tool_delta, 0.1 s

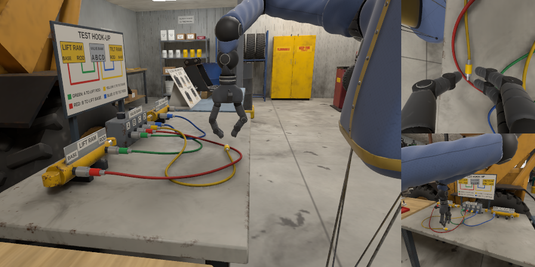R 95 277 1007, 0 100 0, -100 0 5, 26, tips 0 -25 177, 15 24 178, -15 24 178. Base. Camera 354, -1 27 96, 100 2 0

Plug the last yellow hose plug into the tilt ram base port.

R503500503500500500501t500499500i500501500m500501500 B500500500
